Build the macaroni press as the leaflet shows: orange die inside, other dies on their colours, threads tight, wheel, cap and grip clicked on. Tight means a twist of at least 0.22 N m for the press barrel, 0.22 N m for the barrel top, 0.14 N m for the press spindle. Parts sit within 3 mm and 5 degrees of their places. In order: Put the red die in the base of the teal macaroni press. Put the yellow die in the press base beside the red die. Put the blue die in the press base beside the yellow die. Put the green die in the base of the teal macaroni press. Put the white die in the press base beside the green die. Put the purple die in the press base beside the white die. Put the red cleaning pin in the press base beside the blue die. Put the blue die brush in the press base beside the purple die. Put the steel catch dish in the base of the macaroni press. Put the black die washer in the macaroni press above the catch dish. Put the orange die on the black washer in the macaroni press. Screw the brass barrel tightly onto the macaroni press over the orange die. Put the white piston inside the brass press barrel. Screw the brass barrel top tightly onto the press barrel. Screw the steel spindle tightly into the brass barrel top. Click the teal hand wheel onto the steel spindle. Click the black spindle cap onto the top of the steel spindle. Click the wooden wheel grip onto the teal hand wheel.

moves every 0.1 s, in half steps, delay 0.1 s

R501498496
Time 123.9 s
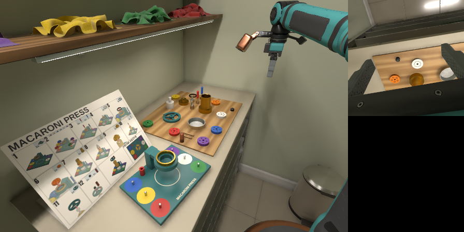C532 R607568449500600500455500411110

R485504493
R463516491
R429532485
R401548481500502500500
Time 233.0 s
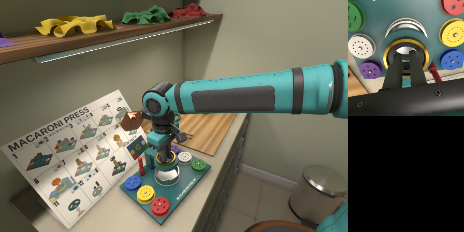C532 R489614363500600500442500419013

R506442508
R517438528
R531446557500498500500
R546458589
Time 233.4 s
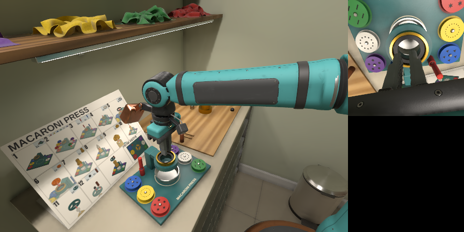C532 R490605367500600500442500419013

R560468612
R566476627500498500500
R569480632
R571484632
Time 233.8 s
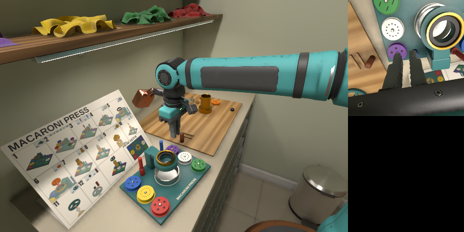C532 R500601386499600499443499418013

R571488632502498499540
R571490632502496499540
R570492634502496499540
R570492634502496499534
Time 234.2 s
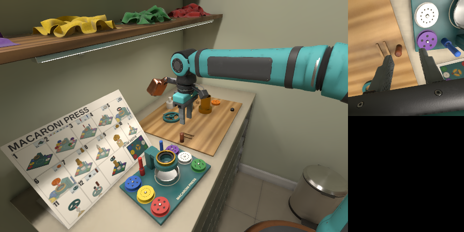C532 R511599407499600499444499417061

R570494634
R570494634
R570496634501498498500
R570496634
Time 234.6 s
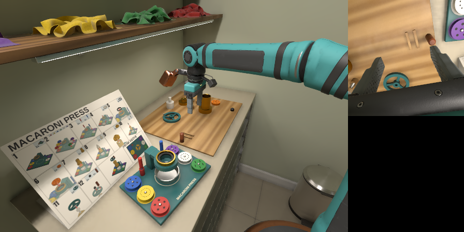C532 R522598429500600500445499416076

R568496634502496499500
R569496632
R569496632
R571498632500498500500
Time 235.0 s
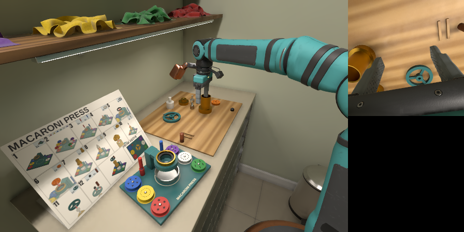C532 R533598450500600500447500416076

R570498634500498500500
R569502632501496498500
R569508632
R567514629502496499500
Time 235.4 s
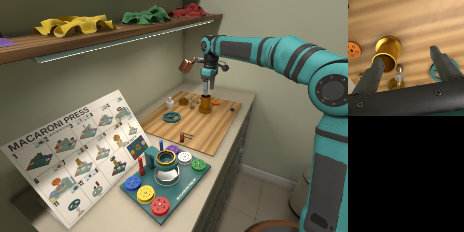C532 R544599472500600499448499415076

R567526629
R567538625
R563558617
R555576607501498498500
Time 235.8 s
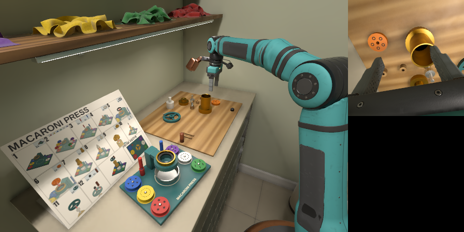C532 R555604493500600500449500414076

R547596587
R536610567
R523608542
R513588521
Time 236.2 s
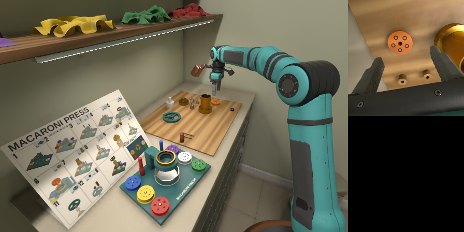C532 R561621506500600499450500414076

R506558508
R504528501
R502510499
hold
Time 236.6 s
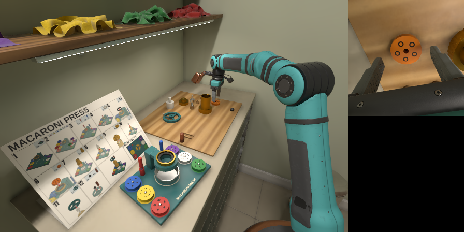C532 R562629507500600500450500414076

hold
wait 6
R501510496
R501522496
R501530496
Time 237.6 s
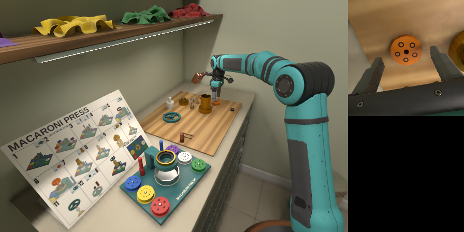C532 R562630507500600500450500414076

R501528498
R501518498
R501510498
hold
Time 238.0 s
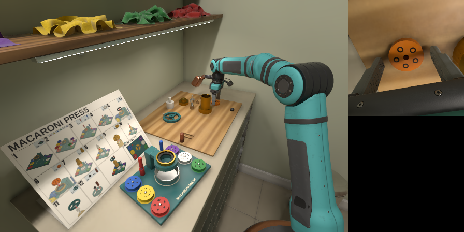C532 R562635507500600500450500414076

hold
R501498496502500501460
R501498496502500501460
R501496496500500500460
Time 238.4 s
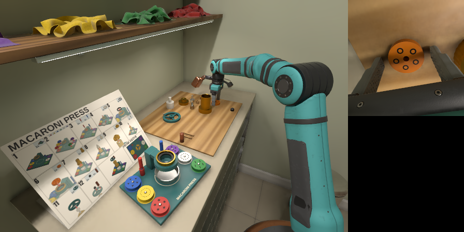C532 R562635507500600500450500414060

R501496498500500500490
R500494500500500500490
R501484498500500500490
R501470498
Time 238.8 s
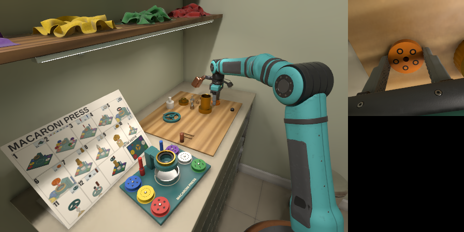C532 R562635507500600500450500414054

R501462496
R501462496
R501474498
R501484498
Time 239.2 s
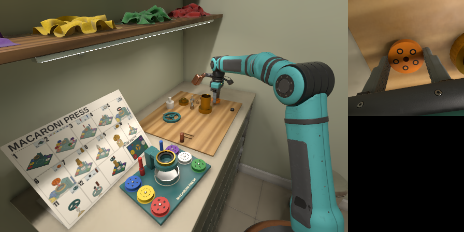C532 R562630507500600500450500414054

hold
hold
hold
R500468494
R497438489
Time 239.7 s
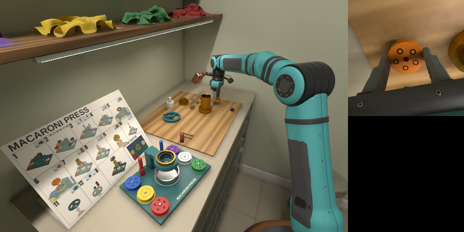C532 R562629507500600500450500414054

R488402471
R477384451
R464384426
R453396406
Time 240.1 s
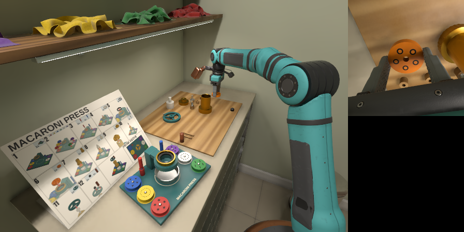C532 R560615502500600500450500414054

R446416390
R442432380
R438448373499500502500
R438456368
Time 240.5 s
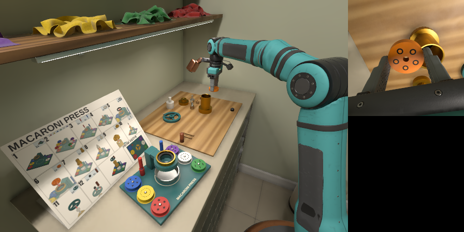C532 R551602485501600500450501414054

R434466365
R434474365
R434482365
R434486365
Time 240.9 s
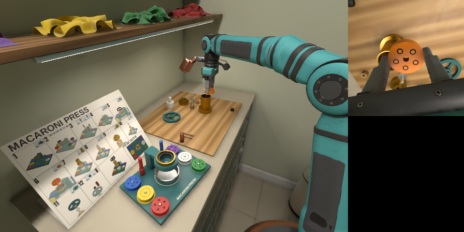C532 R540597464500600501450501414054

R433492363
R433494363
R433498363
R432500365
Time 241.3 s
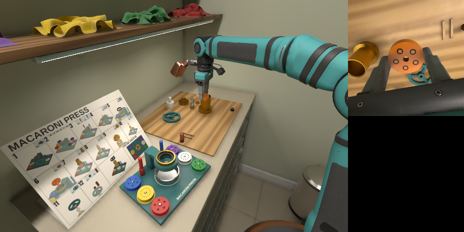C532 R529596442500600501450501414054

R432502365
R432504365
R435504363
R435506363
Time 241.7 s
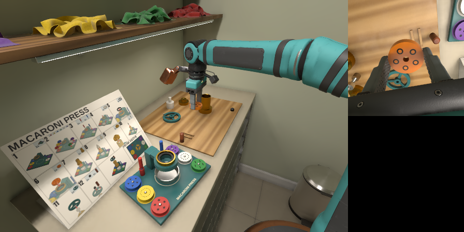C532 R518596421500600501450501414054

R433506363
R432508365
R432510365
R432512365
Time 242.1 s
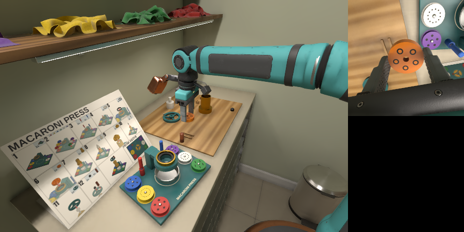C532 R507598399500600501450501414054

R432514365
R434518367
R436526372
R442530382
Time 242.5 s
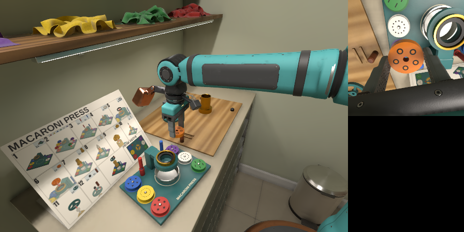C532 R496601378500600501450501414054

R456534409
R470536439
R486526471
R493514488
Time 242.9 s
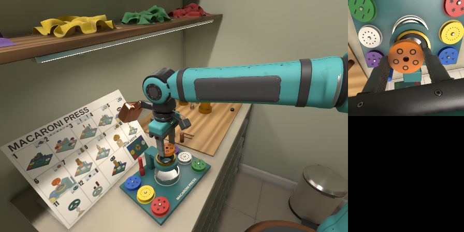C532 R489606364500600501450501414054

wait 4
R502498499
hold
R504500501
hold
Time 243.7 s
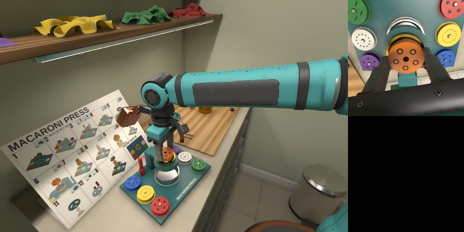C532 R489608363500600500450500414054

hold
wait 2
R502504499
R502512499
R502516499
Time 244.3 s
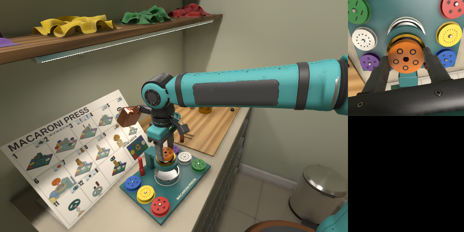C532 R489608363500600500450500414054

R501516498
hold
hold
hold
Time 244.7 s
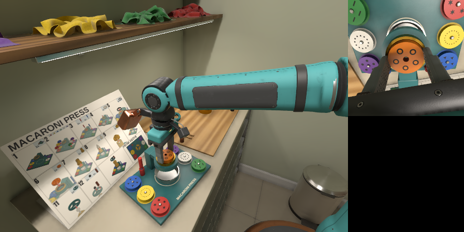C532 R489611363500600500450500414054

R502500501500500500512
hold
hold
hold
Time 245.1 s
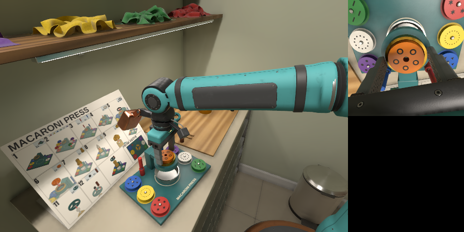C532 R489611363500600500450500414066

R502494501
R505478504500498500500
R508460515500496500500
R522450544500488500500
R536450576500480500500
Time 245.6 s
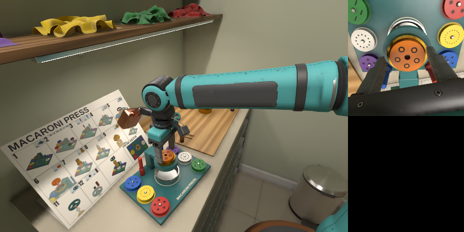C532 R490608364500600500451500413066

R547460606500472500500
R555470623500466500500
R558478633500464500500
R561484636500464500514
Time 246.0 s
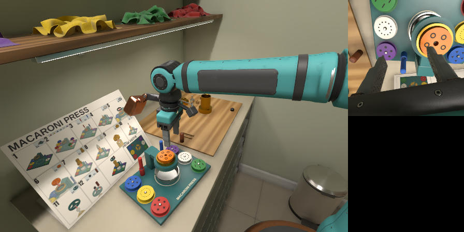C532 R497602381500600500465500406066

R561486636502464501500
R563490636502464499500
R563492636502464499500
R561494638502464499500
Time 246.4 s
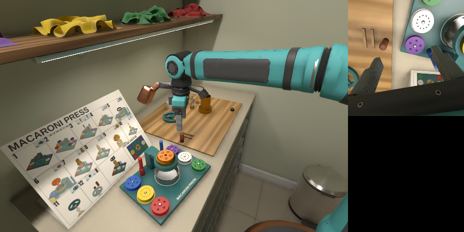C532 R506600403499600500485500401080

R561496638502464499500
R561496638502464499500
R561498636501464498500
R561498636500464500500
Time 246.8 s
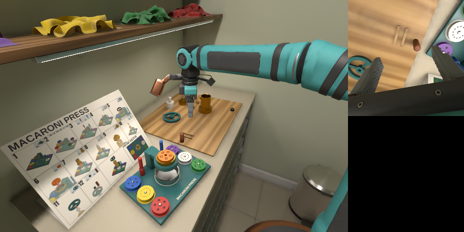C532 R516599425500600500505500400080

R561500636500462500500
R561502636502462499500
R561504636502464499500
R559504635502464499500
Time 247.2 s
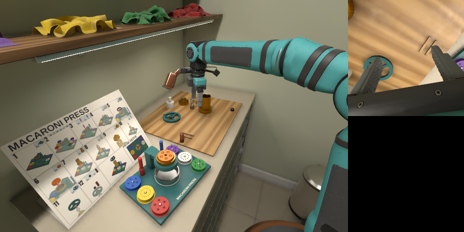C532 R526600447499600499526500403080

R559508635501464498500
R560512633501464498500
R557520628502466499500
R554526619502468501500
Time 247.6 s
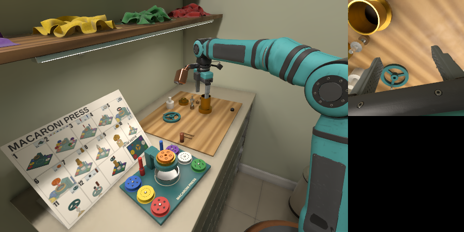C532 R535601469500600499545499411080

R541530592502476501500
R530532561501484498500
R514522529501492498500
R507510511
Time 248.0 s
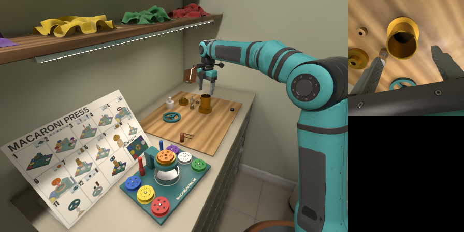C532 R541606484499600499556500417080

hold
hold
hold
hold
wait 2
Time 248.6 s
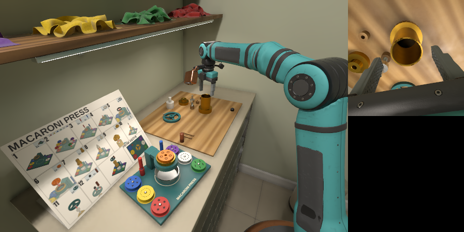C532 R542608485500600500557500418080

R499496496
hold
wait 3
R501512496
R499530496
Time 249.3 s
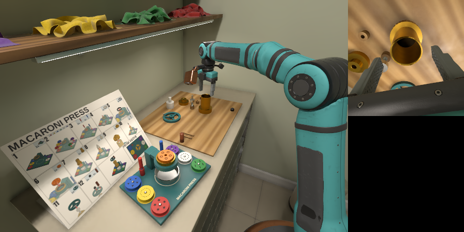C532 R542608485500600500557500418080

R499548496
R499558496
R501552496
R501540496
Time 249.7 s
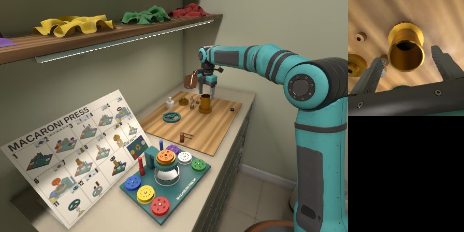C532 R542616485500600500557500418080

R501522498
R501510498
hold
hold
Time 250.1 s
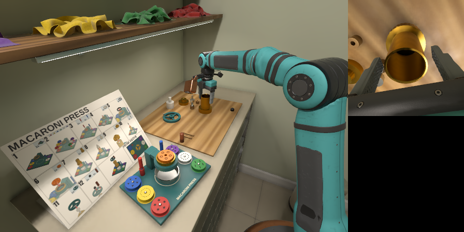C532 R542620485500600500557500418080

R501496498502500501460
R501496498502500501460
R501496496500500500460
R501496498500500500490
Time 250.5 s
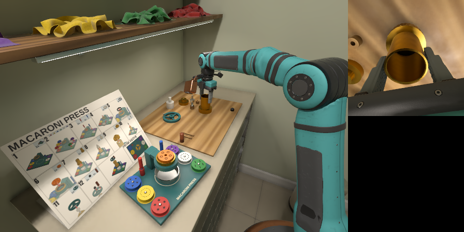C532 R542620485500600500557500418058

R501490498500500500490
R501478496500500500490
R501466496
R501458496
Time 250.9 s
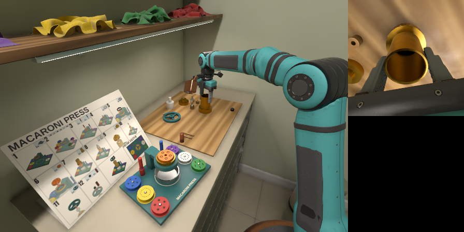C532 R542619485500600500557500418058

R501462496
R501474498
hold
hold
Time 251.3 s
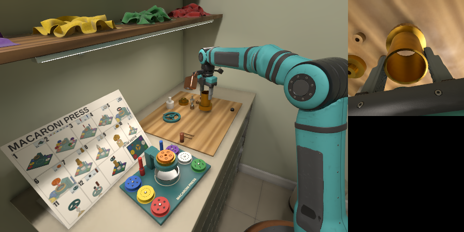C532 R542614485500600500557500418058

hold
R493476481500492500500
R485456460500484500500
R471440429502470501500
R461438402502460501500
